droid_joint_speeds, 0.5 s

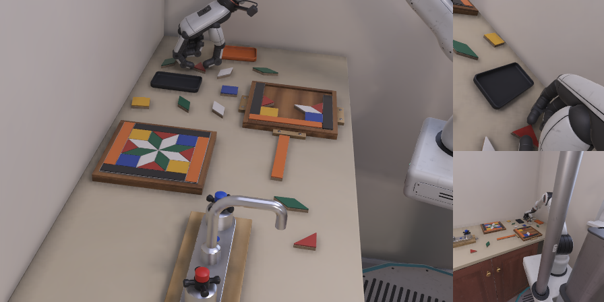R joints 12 47 66 24 54 -84, 820 -47 5, 0 0 -100, 81 59 0, 10, tips 24 43 155, 25 88 156, 9 61 100, -14 57 89, -30 56 81. Torso joints 495. Base. Camera 167 1438 768, 29 -79 -54, -92 -39 7

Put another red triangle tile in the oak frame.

[-0.05, -0.31, 0.35, -0.02, -0.23, 0.37, 1.00, 0.001, -0.003, 0.001, 0.000, 0.003, 0.002, 0.000, 0.000, -0.008, -0.001, 0.004, -0.009, -0.001, 0.002, -0.006, 0.000, 0.000, 0.000, 0.000]
